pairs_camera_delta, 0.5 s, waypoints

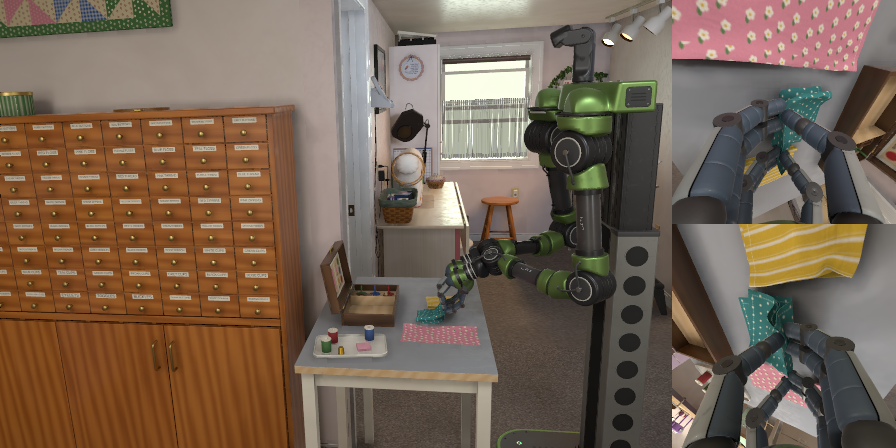R 394 273 1988, -37 91 20, 92 39 -5, 0, tips 0 -8 145, 12 7 146, -12 6 147. L 383 290 1914, -35 87 34, -92 -39 4, 0, tips 0 5 143, 12 -6 145, -12 -7 145. Base. Camera 1595, -4 -97 -23

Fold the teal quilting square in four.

R: position x=+43 y=+25 z=-1 rotation rx=+1.0 ry=-2.7 rz=+8.0 thumb thumb_x=+0 thumb_y=+15 thumb_z=-7 index index_x=+0 index_y=-10 index_z=-4 middle middle_x=+0 middle_y=-14 middle_z=-6 | L: position x=+42 y=+25 z=-1 rotation rx=+1.4 ry=-1.6 rz=+8.1 thumb thumb_x=+0 thumb_y=-9 thumb_z=-4 index index_x=+0 index_y=+8 index_z=-3 middle middle_x=+0 middle_y=+8 middle_z=-3 | base forward=+0 left=+0 turn_left=+0.0
